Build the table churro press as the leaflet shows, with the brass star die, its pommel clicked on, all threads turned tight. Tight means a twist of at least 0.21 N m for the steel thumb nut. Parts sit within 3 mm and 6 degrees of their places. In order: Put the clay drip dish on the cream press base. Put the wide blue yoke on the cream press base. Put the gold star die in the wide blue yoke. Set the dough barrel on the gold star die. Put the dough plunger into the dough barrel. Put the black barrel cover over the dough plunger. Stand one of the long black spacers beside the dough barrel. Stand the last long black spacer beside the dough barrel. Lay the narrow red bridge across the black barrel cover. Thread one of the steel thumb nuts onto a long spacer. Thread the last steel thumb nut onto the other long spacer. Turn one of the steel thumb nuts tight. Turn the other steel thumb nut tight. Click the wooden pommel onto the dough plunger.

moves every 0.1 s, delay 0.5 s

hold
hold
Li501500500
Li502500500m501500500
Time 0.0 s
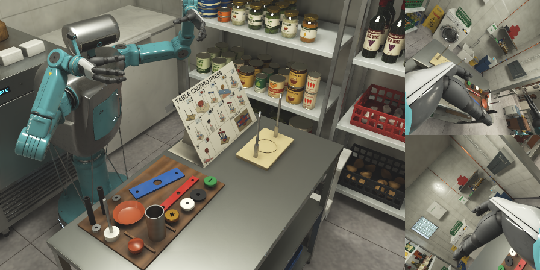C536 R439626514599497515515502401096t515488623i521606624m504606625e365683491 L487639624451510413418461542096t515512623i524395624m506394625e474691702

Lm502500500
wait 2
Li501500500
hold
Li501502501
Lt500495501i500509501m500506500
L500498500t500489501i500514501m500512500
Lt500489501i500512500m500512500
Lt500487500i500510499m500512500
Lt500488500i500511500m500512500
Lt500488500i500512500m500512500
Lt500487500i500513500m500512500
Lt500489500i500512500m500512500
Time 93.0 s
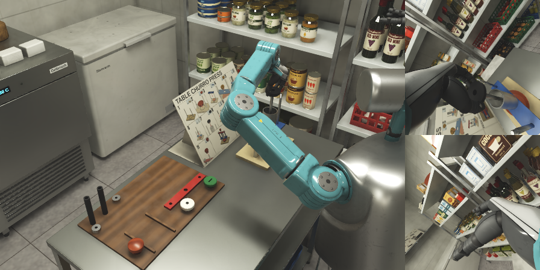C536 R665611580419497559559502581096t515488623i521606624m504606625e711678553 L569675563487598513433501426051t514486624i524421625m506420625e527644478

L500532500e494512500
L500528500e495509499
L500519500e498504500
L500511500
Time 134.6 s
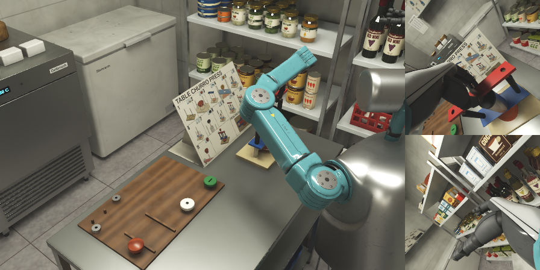C536 R665611580419497559559502581096t515488623i521606624m504606625e711678553 L568684563500600501579501439025t515473624i524434625m507434625e542648492

L500508500e500501501
L500504500
hold
hold
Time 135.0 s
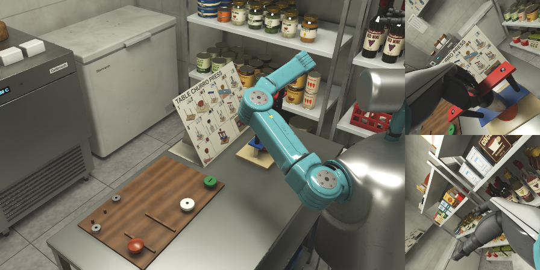C536 R665611580419497559559502581096t515488623i521606624m504606625e711678553 L568688563500600501579501439025t515473624i524434625m507434625e541650492

hold
hold
L500500500t501488497i499505499m500506498
Lt500499500i500500501m500501500
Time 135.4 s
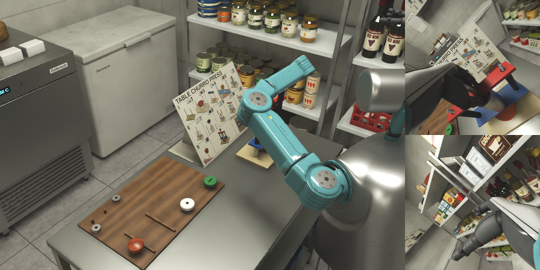C536 R665611580419497559559502581096t515488623i521606624m504606625e711678553 L568692563500600501579501439025t515473624i524434625m507434625e540651492

Lt500501500i500499500m500499500
Lt500502500i500499500m500498500
Li500498499m500498499
Lt500502500i500497500m500497500
Lt500506500i500493500m500494500
Li500495500
Lt500504500i500496500
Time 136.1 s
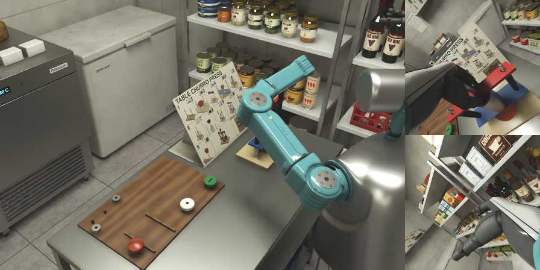C536 R665611580419497559559502581096t515488623i521606624m504606625e711678553 L568692563500600501579501439028t515475625i524432626m507432625e540651492

hold
hold
hold
L500495500
L500486500
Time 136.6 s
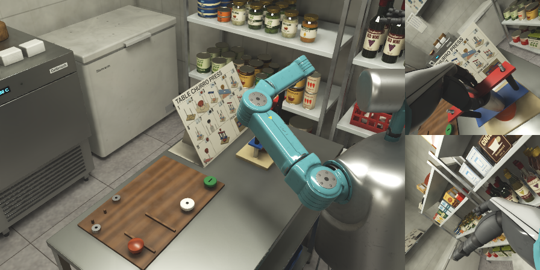C536 R665611580419497559559502581096t515488623i521606624m504606625e711678553 L568692563500600501579501439038t515480625i524426626m507427625e540651492

L500474500
L500464499
L499464499
L497472497
L490484492501499501500e495489491
L479495484503499503500
